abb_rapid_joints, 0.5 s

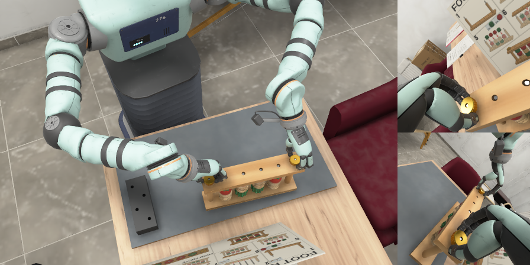R joints 94 44 -57 71 126 -82 -9, 624 -51 168, 0 1 -100, 23 97 1, 25, tips 13 21 105, 18 58 106, 4 58 106. L joints 109 58 -88 85 92 -75 86, 679 176 167, 0 0 -100, -99 -10 0, 25, tips 13 -21 104, 18 -59 106, 3 -57 105. Torso joints 153. Camera 990 -202 1077, -47 18 -86, 44 90 -5
T_ROB_R: MoveAbsJ [93.6,43.6,-57.3,71.3,125.9,-81.6,-8.6], vmax, fine, tool0;
T_ROB_R: g_MoveTo 24.6;
T_ROB_R: Set_thumb [13.0,21.1,104.9];
T_ROB_R: Set_index [17.6,58.4,105.6];
T_ROB_R: Set_middle [3.9,58.1,106.3];
T_ROB_L: MoveAbsJ [108.8,57.6,-87.7,84.7,92.1,-75.5,85.5], vmax, fine, tool0;
T_ROB_L: g_MoveTo 24.9;
T_ROB_L: Set_thumb [12.5,-20.6,104.0];
T_ROB_L: Set_index [18.0,-59.0,105.6];
T_ROB_L: Set_middle [3.4,-57.2,105.3];
Set_torso [153.2];

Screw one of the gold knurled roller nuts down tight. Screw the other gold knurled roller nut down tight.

T_ROB_R: MoveAbsJ [93.6,43.7,-57.3,71.3,125.9,-81.6,-8.6], vmax, fine, tool0;
T_ROB_R: g_MoveTo 6.4;
T_ROB_R: Set_thumb [14.4,39.7,99.1];
T_ROB_R: Set_index [16.8,46.4,102.7];
T_ROB_R: Set_middle [3.8,50.2,103.3];
T_ROB_L: MoveAbsJ [105.0,60.6,-83.3,83.4,96.8,-64.9,56.9], vmax, fine, tool0;
T_ROB_L: g_MoveTo 7.0;
T_ROB_L: Set_thumb [13.8,-33.3,101.4];
T_ROB_L: Set_index [17.8,-48.3,103.4];
T_ROB_L: Set_middle [3.3,-52.4,103.7];
